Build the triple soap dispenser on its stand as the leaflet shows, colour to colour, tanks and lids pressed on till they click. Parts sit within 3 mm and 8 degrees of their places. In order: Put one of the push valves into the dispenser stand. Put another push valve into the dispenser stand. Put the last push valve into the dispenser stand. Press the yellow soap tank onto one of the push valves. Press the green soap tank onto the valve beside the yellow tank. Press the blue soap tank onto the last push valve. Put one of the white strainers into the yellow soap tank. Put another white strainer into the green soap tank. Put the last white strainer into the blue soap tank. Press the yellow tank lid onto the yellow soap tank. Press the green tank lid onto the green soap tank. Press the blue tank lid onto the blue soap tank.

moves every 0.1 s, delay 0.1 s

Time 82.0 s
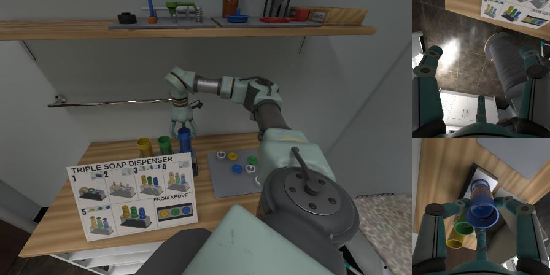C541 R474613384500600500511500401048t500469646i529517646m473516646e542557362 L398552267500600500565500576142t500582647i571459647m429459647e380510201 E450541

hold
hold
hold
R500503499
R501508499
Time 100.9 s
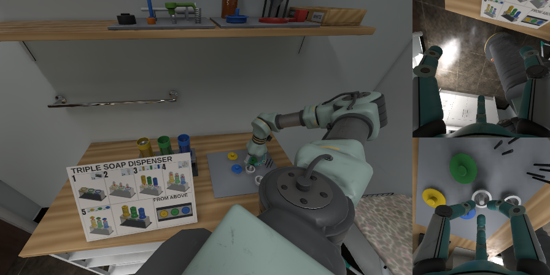C541 R556653376500600500511500401026t500479647i518511646m482510647e597554334 L398552268500600500565500576142t500582647i571459647m429459647e379511202 E450541

hold
R499498499
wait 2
R500502498
R500507498
R500513498
R500515498
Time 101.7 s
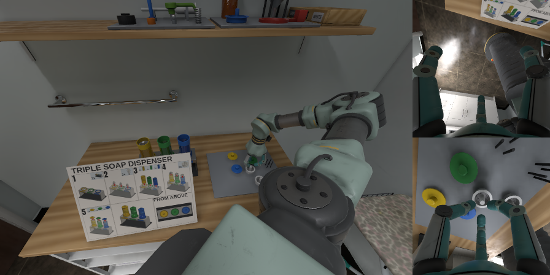C541 R556654376500600500511500401026t500479647i518511646m482510647e596554335 L398552268500600500565500576142t500582647i571459647m429459647e379511202 E450541

R500515498
R500512499
R500507499
hold
R500500498
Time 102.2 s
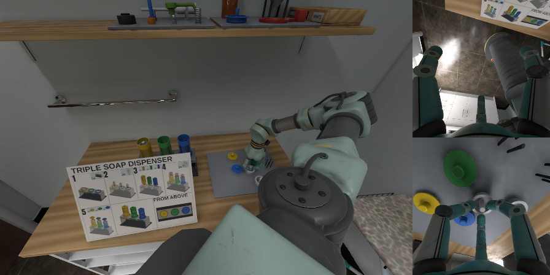C541 R556661376500600500511500401026t500479647i518511646m482510647e594556337 L398552268500600500565500576142t500582647i571459647m429459647e379511202 E450541

Rt500505500i497498500m504498500
hold
R500498499t500505500i497498500m505497500
Rt500505500i496498500m505497500
Rt500505500i496498500m505497500
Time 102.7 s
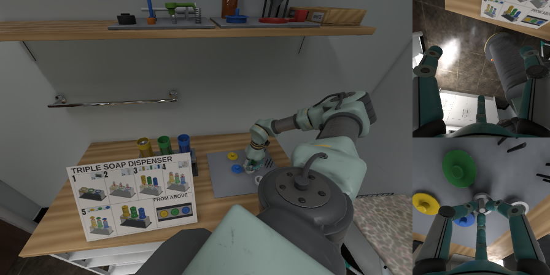C541 R556661376500600500511500401018t500484647i515509646m485509647e593556338 L398552268500600500565500576142t500582647i571459647m429459647e379511202 E450541

Rt500505500i496498500m505497500
Rt500506500i496497500m505497500
Rt500501500i500499500m501499500
Rt500506496i492495495m509495494
Rt500512492i485491490m516491489
